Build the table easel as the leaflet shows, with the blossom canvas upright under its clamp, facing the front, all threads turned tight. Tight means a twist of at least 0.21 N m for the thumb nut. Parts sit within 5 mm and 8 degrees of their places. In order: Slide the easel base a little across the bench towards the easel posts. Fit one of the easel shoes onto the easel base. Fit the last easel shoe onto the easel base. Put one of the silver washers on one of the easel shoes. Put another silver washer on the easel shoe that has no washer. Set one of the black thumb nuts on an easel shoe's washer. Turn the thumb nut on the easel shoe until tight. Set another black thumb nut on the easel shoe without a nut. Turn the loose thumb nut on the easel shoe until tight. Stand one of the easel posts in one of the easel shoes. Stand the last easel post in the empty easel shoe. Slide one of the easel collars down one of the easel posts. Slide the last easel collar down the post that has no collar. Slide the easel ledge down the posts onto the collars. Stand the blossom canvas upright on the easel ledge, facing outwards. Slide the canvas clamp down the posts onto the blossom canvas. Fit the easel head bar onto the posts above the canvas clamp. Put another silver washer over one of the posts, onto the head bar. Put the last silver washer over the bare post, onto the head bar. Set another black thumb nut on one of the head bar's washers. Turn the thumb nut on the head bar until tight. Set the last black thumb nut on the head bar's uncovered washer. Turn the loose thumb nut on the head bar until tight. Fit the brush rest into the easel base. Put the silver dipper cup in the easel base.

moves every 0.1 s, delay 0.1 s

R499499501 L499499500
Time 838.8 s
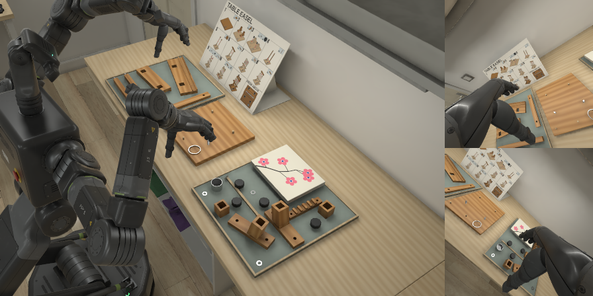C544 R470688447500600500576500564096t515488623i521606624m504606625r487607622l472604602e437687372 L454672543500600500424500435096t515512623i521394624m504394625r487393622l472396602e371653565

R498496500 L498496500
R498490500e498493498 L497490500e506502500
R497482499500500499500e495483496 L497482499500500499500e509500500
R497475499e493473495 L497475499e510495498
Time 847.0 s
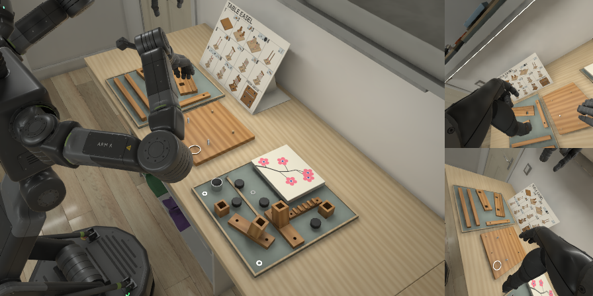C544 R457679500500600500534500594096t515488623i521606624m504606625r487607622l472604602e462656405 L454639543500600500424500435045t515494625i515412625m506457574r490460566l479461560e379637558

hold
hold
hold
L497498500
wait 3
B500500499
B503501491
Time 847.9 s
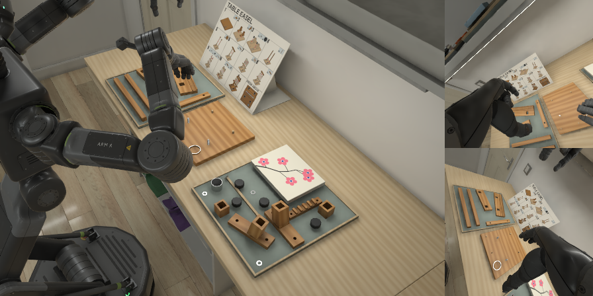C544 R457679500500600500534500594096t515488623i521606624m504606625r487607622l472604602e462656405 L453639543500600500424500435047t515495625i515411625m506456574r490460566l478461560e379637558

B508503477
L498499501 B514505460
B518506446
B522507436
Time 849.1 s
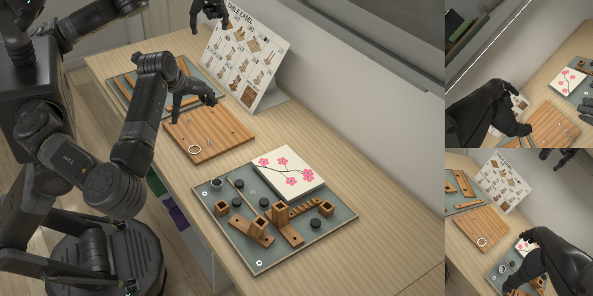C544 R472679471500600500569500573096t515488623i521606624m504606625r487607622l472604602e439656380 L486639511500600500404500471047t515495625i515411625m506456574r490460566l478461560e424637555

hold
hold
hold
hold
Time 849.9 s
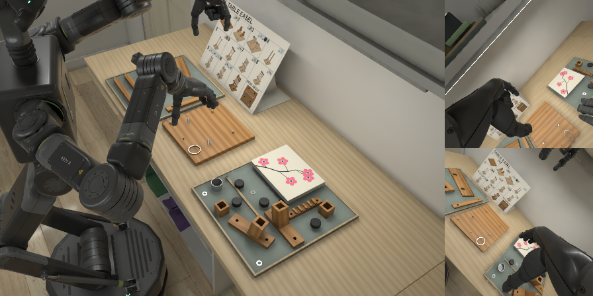C544 R472679470500600500569500572096t515488623i521606624m504606625r487607622l472604602e438656380 L486639510500600500404500472047t515495625i515411625m506456574r490460566l478461560e425637554

L500509505500502500500e501504508
L504520510500504500500e500509520
L507535517500508500500e498514535
L510545521500511500500e495515542
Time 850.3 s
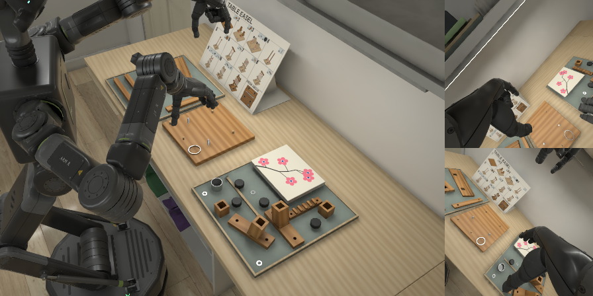C544 R472679470500600500569500572096t515488623i521606624m504606625r487607622l472604602e438656380 L487642511500600500403500474047t515495625i515411625m506456574r490460566l478461560e425639558

L511551523499514500500e492516545
L511552523499516500500e493524541
L510553523499519500500e495537538
L511553523500522500500e496546533
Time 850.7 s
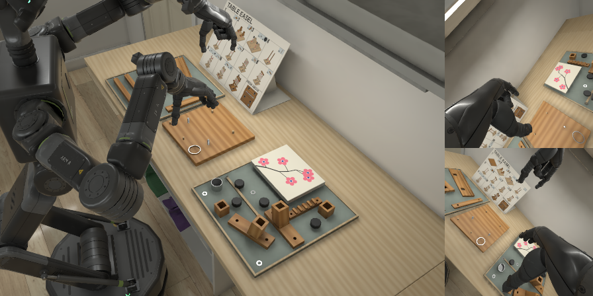C544 R472679470500600500569500572096t515488623i521606624m504606625r487607622l472604602e438656380 L492660519500600500400500491047t515495625i515411625m506456574r490460566l478461560e423645574

L511551523499524500500e495546528
L511552523499525500500
L511551523499526500500
L511550523500527499500
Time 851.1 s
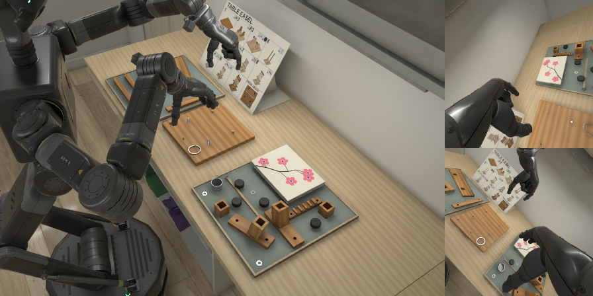C544 R472679470500600500569500572096t515488623i521606624m504606625r487607622l472604602e438656380 L496681528499600500402499521047t515495625i515411625m506456574r490460566l478461560e421662585

L511550523500527499500
L511552523500526499500
L511553523500525500500
L511553523500523500500
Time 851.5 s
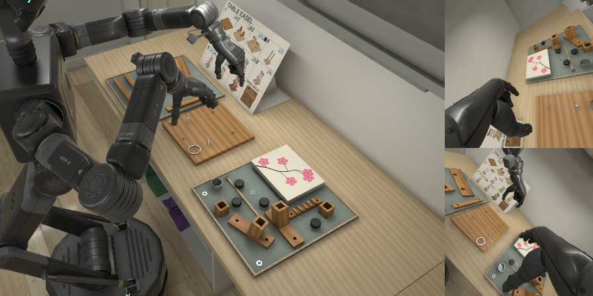C544 R472679470500600500569500572096t515488623i521606624m504606625r487607622l472604602e438656380 L501700536500600500415500553047t515495625i515411625m506456574r490460566l478461560e419676589

L511552522499521499500
L511554522499518499500
L511552521500515499500
L509550519501513500500
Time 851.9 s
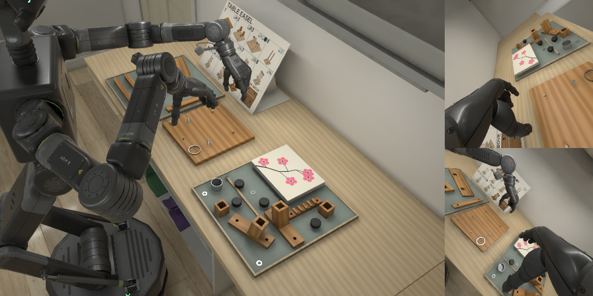C544 R472679470500600500569500572096t515488623i521606624m504606625r487607622l472604602e438656380 L506721544500600499434500575047t515495625i515411625m506456574r490460566l478461560e419686586

L506540514501510499500e508507483
L503530509500507499500e506503487
L501515505e504500494
hold
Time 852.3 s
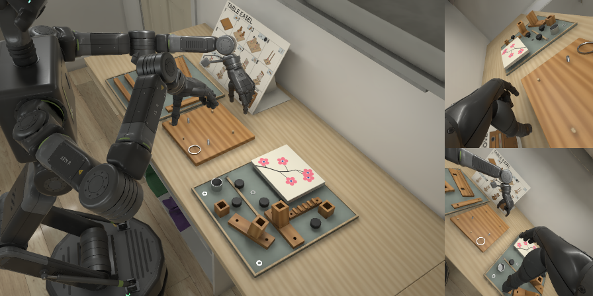C544 R472679470500600500569500572096t515488623i521606624m504606625r487607622l472604602e438656380 L509738550500600500445500583047t515495625i515411625m506456574r490460566l478461560e422690580

hold
hold
hold
L499509501
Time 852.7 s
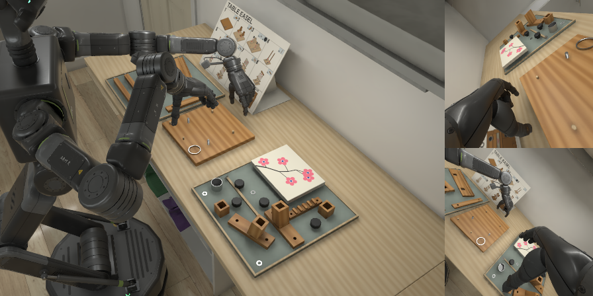C544 R472679470500600500569500572096t515488623i521606624m504606625r487607622l472604602e438656380 L509739550500600500445500584047t515495625i515411625m506456574r490460566l478461560e422690579

L499519501
L499526501
L498524500
L496517499
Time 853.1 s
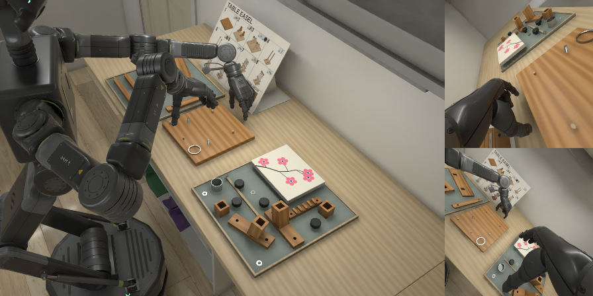C544 R472679470500600500569500572096t515488623i521606624m504606625r487607622l472604602e438656380 L509746550500600500445500584047t515495625i515411625m506456574r490460566l478461560e422692577

L493509497
L490503495
L486501492
L483499490
